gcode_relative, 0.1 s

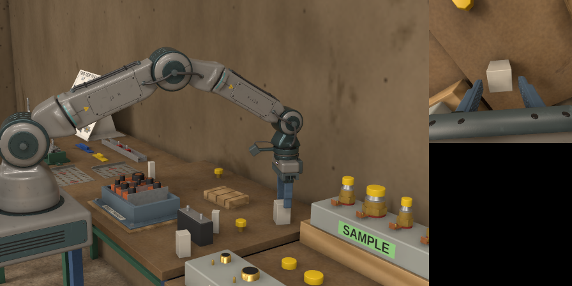R 703 -189 67, 1 -1 -100, 42 91 0, 58. Base. Camera -293 -1347 629, 53 81 -26, 84 -55 1

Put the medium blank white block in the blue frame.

G91 G1 X-0.6 Y-0.4 Z-1.0
